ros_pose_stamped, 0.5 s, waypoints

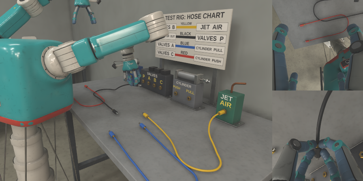R 408 -338 96, 4 -17 -98, 80 -58 14, 13, tips 0 -11 121, 11 0 122, 0 15 122, -16 0 122. L 417 -34 410, 0 0 -100, 0 -100 0, 126, tips 0 73 123, 73 0 123, 0 -73 123, -73 0 123. Base. Camera -478 -793 385, 85 42 -31, 44 -90 -1
right_pose: {position: {x: 0.4083, y: -0.3378, z: 0.0959}, orientation: {x: 0.890, y: 0.448, z: -0.022, w: 0.087}}
right_gripper: {position: 0.0127}
right_thumb: {thumb_x: 0.0000, thumb_y: -0.0106, thumb_z: 0.1210}
right_index: {index_x: 0.0106, index_y: 0.0000, index_z: 0.1219}
right_middle: {middle_x: 0.0000, middle_y: 0.0155, middle_z: 0.1225}
right_ring: {ring_x: -0.0156, ring_y: 0.0000, ring_z: 0.1225}
left_pose: {position: {x: 0.4174, y: -0.0339, z: 0.4098}, orientation: {x: 1.000, y: 0.000, z: -0.002, w: 0.001}}
left_gripper: {position: 0.1261}
left_thumb: {thumb_x: 0.0000, thumb_y: 0.0727, thumb_z: 0.1231}
left_index: {index_x: 0.0728, index_y: 0.0000, index_z: 0.1231}
left_middle: {middle_x: 0.0000, middle_y: -0.0728, middle_z: 0.1231}
left_ring: {ring_x: -0.0728, ring_y: 0.0000, ring_z: 0.1231}
base: {forward: 0.0000, left: 0.0000, turn_left: 0.000}

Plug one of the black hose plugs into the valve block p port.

right_pose: {position: {x: 0.4871, y: -0.2744, z: 0.0935}, orientation: {x: 0.702, y: 0.706, z: 0.008, w: 0.087}}
right_gripper: {position: 0.0000}
right_thumb: {thumb_x: 0.0000, thumb_y: 0.0201, thumb_z: 0.0931}
right_index: {index_x: -0.0312, index_y: 0.0000, index_z: 0.0750}
right_middle: {middle_x: 0.0000, middle_y: -0.0280, middle_z: 0.0770}
right_ring: {ring_x: 0.0281, ring_y: 0.0000, ring_z: 0.0768}
left_pose: {position: {x: 0.4166, y: -0.0336, z: 0.4101}, orientation: {x: 1.000, y: -0.001, z: 0.000, w: 0.001}}
